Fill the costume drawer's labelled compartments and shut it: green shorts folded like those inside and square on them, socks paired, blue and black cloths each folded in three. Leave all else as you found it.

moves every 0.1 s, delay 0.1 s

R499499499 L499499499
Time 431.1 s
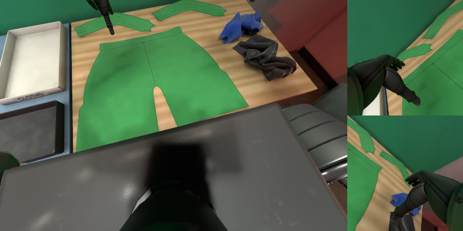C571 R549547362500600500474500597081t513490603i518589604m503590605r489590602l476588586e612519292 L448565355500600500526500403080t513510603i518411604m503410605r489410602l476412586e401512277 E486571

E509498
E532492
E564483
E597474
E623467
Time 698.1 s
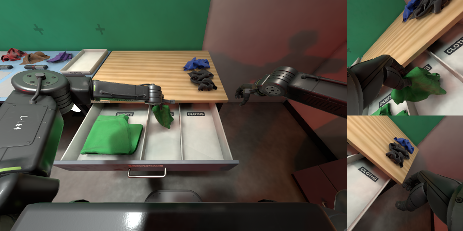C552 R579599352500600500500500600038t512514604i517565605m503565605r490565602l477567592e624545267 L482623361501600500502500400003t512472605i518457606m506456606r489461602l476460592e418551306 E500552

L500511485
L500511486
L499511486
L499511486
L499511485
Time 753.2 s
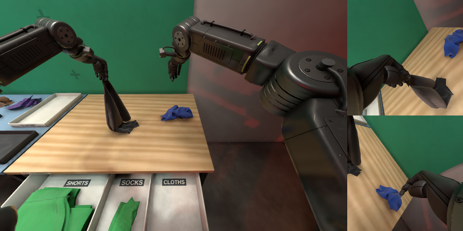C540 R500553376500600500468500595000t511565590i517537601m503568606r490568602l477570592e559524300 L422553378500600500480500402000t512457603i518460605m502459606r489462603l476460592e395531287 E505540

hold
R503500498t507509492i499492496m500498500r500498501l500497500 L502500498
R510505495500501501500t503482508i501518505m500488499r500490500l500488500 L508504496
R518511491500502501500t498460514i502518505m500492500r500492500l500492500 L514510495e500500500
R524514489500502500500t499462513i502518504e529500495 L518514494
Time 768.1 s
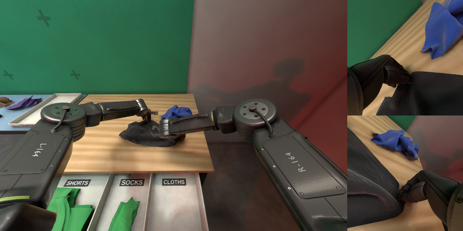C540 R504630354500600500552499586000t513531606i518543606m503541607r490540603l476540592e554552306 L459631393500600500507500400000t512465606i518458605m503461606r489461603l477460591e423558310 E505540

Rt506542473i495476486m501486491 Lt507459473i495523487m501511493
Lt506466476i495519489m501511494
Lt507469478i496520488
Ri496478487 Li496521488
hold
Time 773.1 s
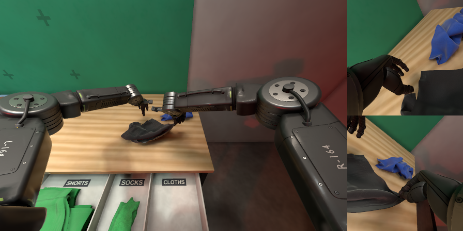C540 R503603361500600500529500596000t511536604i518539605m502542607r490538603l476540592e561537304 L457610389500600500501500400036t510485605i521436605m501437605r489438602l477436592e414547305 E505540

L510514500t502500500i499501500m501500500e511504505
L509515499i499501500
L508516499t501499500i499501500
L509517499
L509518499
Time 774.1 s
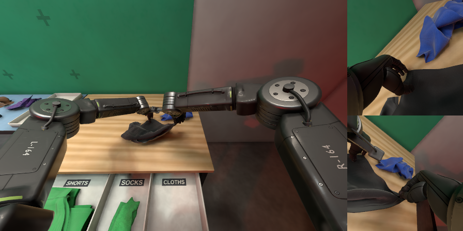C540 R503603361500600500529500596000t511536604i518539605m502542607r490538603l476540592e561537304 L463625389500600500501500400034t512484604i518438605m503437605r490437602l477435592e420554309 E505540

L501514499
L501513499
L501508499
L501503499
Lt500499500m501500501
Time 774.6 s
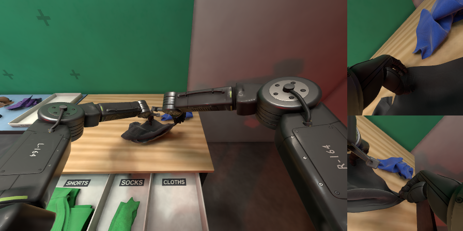C540 R503603361500600500529500596000t511536604i518539605m502542607r490538603l476540592e561537304 L463631389500600500501500400034t512485605i517438605m503437605r490437602l477435592e422557309 E505540

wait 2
Lm500500501l500501500
Lt501495500i500504500m500505500r500505500l500505500
hold
Lt500495500i500504500m500505500r500505500l500505500
Lt500495500i500504500m500505500r500505500l500505500
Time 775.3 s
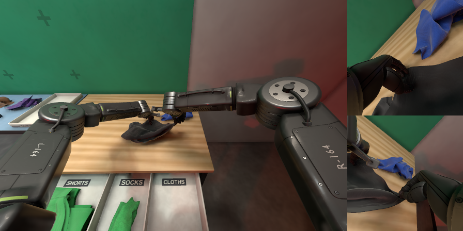C540 R503603361500600500529500596000t511536604i518539605m502542607r490538603l476540592e561537304 L464631390500600500501500400028t512482605i517441605m504442605r490441602l477440592e422558310 E505540

Lt500495500i500504500m500505500r500505500l500505500
Lt500494500i500504500m500505500r500505500l500505500
Lt501494500i500504500m500505500r500505500l500505500
Lt501494499i500504500m500505500r500505500l500505500
Lt501493499i500504500m500505500r500505500l500505500
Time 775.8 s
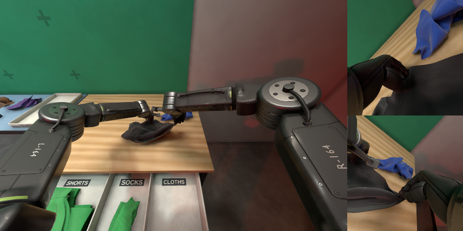C540 R503603361500600500529500596000t511536604i518539605m502542607r490538603l476540592e561537304 L464631389500600500501500400017t512477605i517447605m504449605r490449602l477448592e422558310 E505540

Li500504500m500505500r500505500l500505500
Lt500495500i500504500m500504500r500505500l500505500
Lt500496500i500505500m500504500r500505500l500505500
Lt500496500i500505500m500504500r500505500l500505500
Lt500495500i500505500m500504500r500505500l500505500
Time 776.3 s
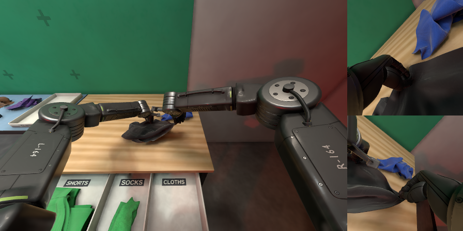C540 R503603361500600500529500596000t511536604i518539605m502542607r490538603l476540592e561537304 L464631390500600500501500400003t513471604i517453605m504456605r490457602l477455592e422558310 E505540

Lt500495500i500505500m500504500r500505500l500504500
Lt500495500i500505499m500504500
Lt500493500i500506499m500504500
Lt501489497i500506498m500503499
Lt503472487i498516493m501508495
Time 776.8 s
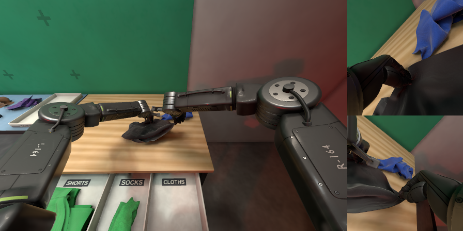C540 R503603361500600500529500596000t511536604i518539605m502542607r490538603l476540592e561537304 L464630390500600500501500400000t513469606i518456606m503459606r490462603l476460592e422557310 E505540

Lt505459476i497523488m502513493
Lt506457472i496525486m501513492
Lm501512493
hold
Lt506459473
hold
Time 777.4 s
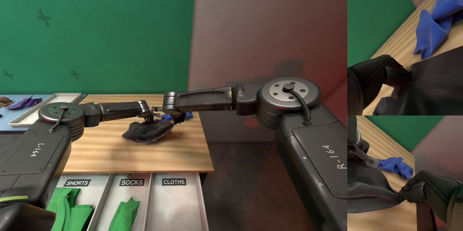C540 R503603361500600500529500596000t511536604i518539605m502542607r490538603l476540592e561537304 L464631390500600500501500400000t513466605i519457606m503462605r490462602l477460592e422558310 E505540

hold
hold
hold
hold
hold
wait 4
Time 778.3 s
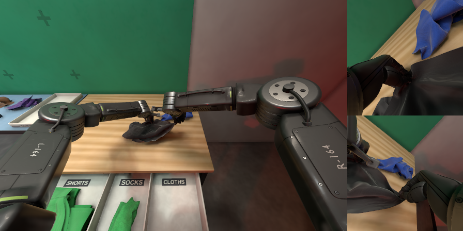C540 R503603361500600500529500596000t511536604i518539605m502542607r490538603l476540592e561537304 L464631390500600500501500400000t514465605i519456606m503462605r490462602l477460592e422558310 E505540

hold
hold
hold
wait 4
L499495498
L498488498
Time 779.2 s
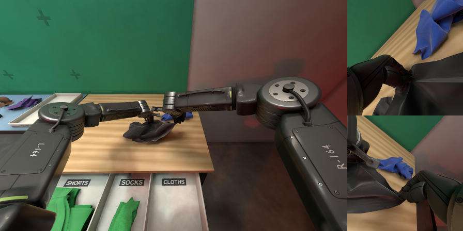C540 R503603361500600500529500596000t511536604i518539605m502542607r490538603l476540592e561537304 L464630390500600500501500400000t515464605i519455606m504463604r490462602l477460592e422558310 E505540

L498482498t504462474e496489499
L499479498e497488498
L499479497e497487498
L498479497t504464475
L495477497
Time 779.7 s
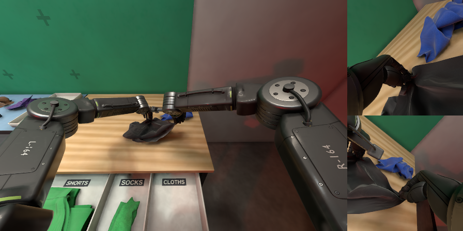C540 R503603361500600500529500596000t511536604i518540605m502542607r490538603l476540592e561537304 L463623389500600500501500400000t515462604i519453607m504464604r490462602l477460592e420553308 E505540

L491477496500501500500
L489476495t503465476
L488475494500502500500
L489475494
L489475495500502500500
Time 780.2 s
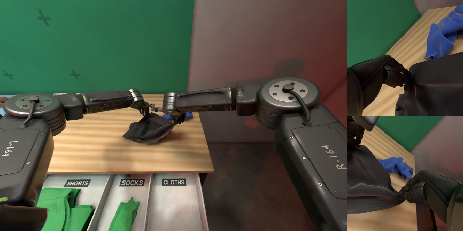C540 R503604361500600500528500596000t511536604i518539605m502542607r490538603l476540592e561537304 L458613387500600500499500400000t516461604i519452607m504465603r490462602l477460592e415548306 E505540

L489475495
L489476495500501500500
L493484496
hold
L500498498
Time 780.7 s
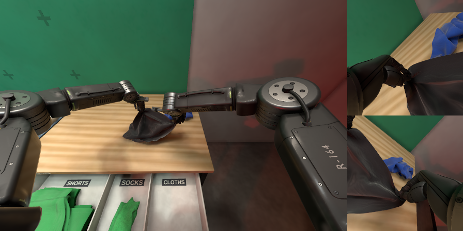C540 R503604361500600500529500596000t511536604i518539605m502542607r490538603l476540592e561537304 L454604386500600500498500400000t516461604i519452607m504465603r490462602l477460592e409544302 E505540

hold
hold
hold
L501499499
hold
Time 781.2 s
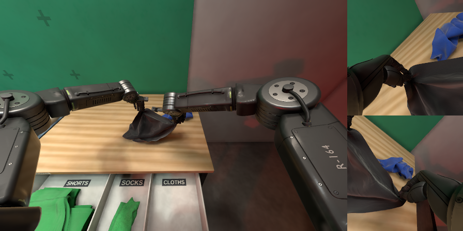C540 R503604361500600500529500596000t511536604i518539605m502542607r490538603l476540592e561537304 L454604386500600500498500400000t516460603i519452607m504466603r490462602l477460592e409544302 E505540

Lm501506496
hold
hold
hold
Lt503468477
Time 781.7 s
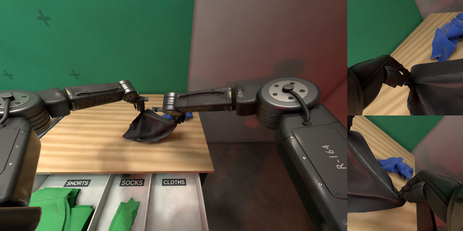C540 R503604361500600500529500596000t511536604i518539605m502542607r490538603l476540592e561537304 L454604386500600500498500400000t516458603i519451607m504469601r490462602l477460592e409544302 E505540

hold
hold
hold
hold
hold
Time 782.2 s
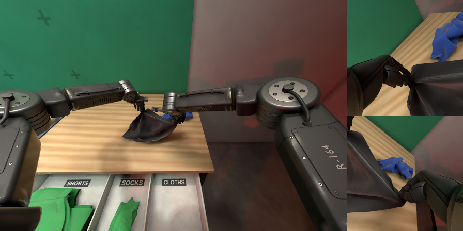C540 R503604361500600500529500596000t511536604i518539605m502542607r490538603l476540592e561537304 L454604386500600500498500400000t516458603i519451607m504469601r490462602l477460592e409544302 E505540

hold
hold
hold
hold
hold
hold
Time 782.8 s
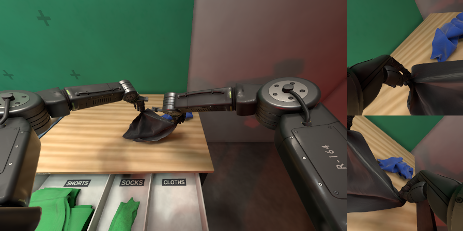C540 R503604361500600500529500596000t511536604i518539605m502542607r490538603l476540592e561537304 L454604386500600500498500400000t516458603i519451607m504469601r490462602l477460592e409544302 E505540

hold
hold
hold
hold
hold
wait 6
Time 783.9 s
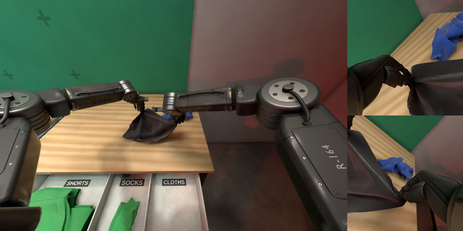C540 R503604361500600500529500596000t511536604i518539605m502542607r490538603l476540592e561537304 L454604386500600500498500400000t516458603i520451607m504468601r490462602l477460592e409544302 E505540

hold
hold
hold
hold
hold
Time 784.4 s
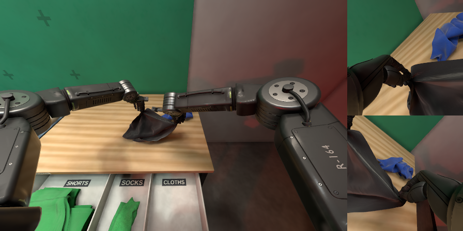C540 R503604361500600500529500596000t511536604i518539605m502542607r490538603l476540592e561537304 L454604386500600500498500400000t516458603i520451607m504468601r490462602l477460592e409544302 E505540

hold
hold
hold
hold
hold
hold
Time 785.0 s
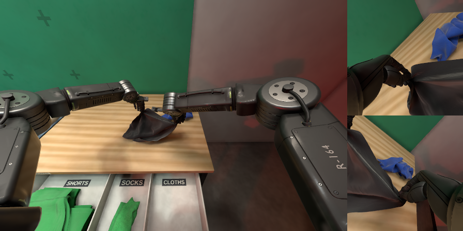C540 R503604361500600500529500596000t511536604i518539605m502542607r490538603l476540592e561537304 L454604386500600500498500400000t516458603i520451607m504468601r490462602l477460592e409544302 E505540

hold
hold
hold
hold
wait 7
R500487503500497500500 L498486497500501500500e500494499
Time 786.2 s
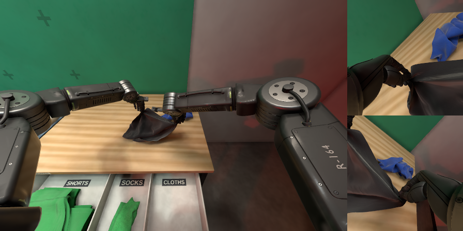C540 R503604361500600500529500596000t511536604i518539605m502542607r490538603l476540592e561537304 L454604386500600500498500400000t516458603i519451607m504468601r490462602l477460592e409544302 E505540

R500474506500494500500 L496474495e496487494
R500465509500492500500 L494465493500502500500
R500463509500492500500 L494463493
R499463510500491500500e501488496 L494463494500502500500
R499464510500491500500e500488496 L494464494
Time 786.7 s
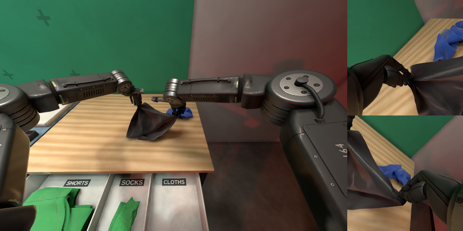C540 R502591365500600500519500598000t511536604i518539605m502542607r490538603l476540592e562533303 L451591384500600500496500400000t516458603i519451607m504468601r490462602l477460592e406539299 E505540

R499464510500491501500e499488496 L494463493500502500500
R500464509501492501500 L494463493
R500464509501492500500 L494463493500502500500
R499464509500492500500 L494463494
R498463509500493500500 L495463494500502501500
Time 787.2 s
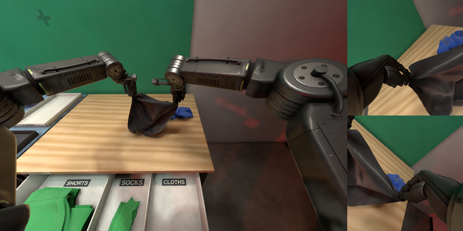C540 R502575369500600500506500600000t511536604i518539605m502542607r490538603l476540592e563527301 L448575381501600500493500400000t516458603i519451607m504468601r490462602l477460592e404533295 E505540

R498462508500494500500 L495462494e503485496
R498461507501494500500t508537475 L496461495
R498461507501494500500 L497461494500501500500
R498461507500494500500 L498461495
R498462507500495500500 L497461495500501500500
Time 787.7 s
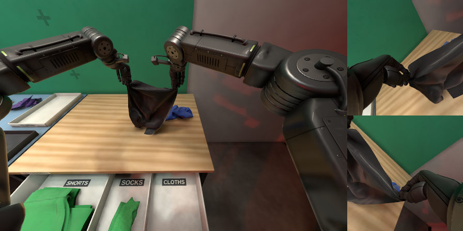C540 R500557374500600500496500600000t511536604i518539605m502542607r490538603l476540592e558524299 L446557379500600500491500400000t516458603i519451607m504468601r490462602l477460592e404527293 E505540

R498462506500495501500 L497461495500501500500
R498462506501495501500 L497461494500501500500e510482498
R498461507501495500500 L497461494e512476495
R498463506501495500500 L497463494500501501500e514474494
R499475503501496500500 L498474496e511482496
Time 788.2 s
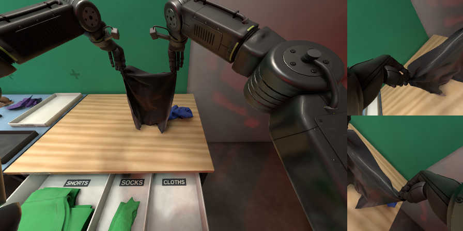C540 R499540378500600500488500599000t511536604i518539604m502542607r490538603l476540592e548521298 L444540378500600500490500401000t516458603i519451607m504468601r490462602l477460592e407520291 E505540

Le507492499
L501496499500500500500
hold
hold
hold
